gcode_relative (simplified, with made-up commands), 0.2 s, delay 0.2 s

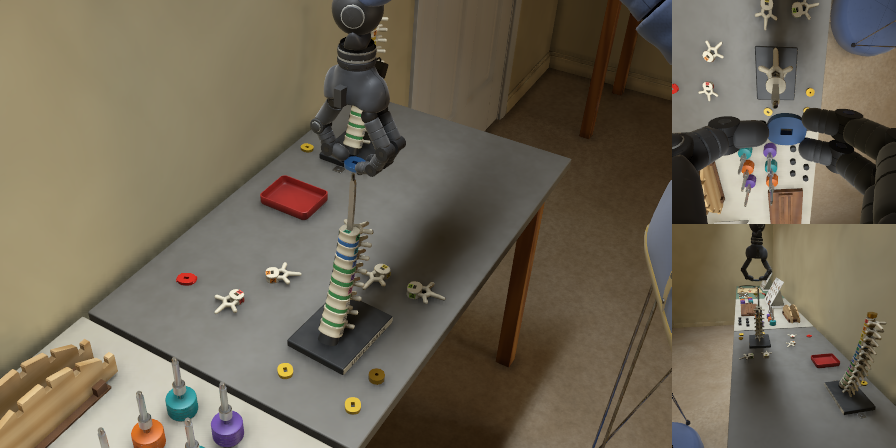R 688 -62 386, 0 9 -100, -86 51 5, 27, tips 0 -25 158, 15 25 160, -15 25 160. Base. Camera 597 1093 1183, 8 -78 -62, -99 -11 0

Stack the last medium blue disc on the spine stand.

G91 G1 X0.7 Y0.2 Z0.0 A-0.1 B-0.1 C0.3 S12.7
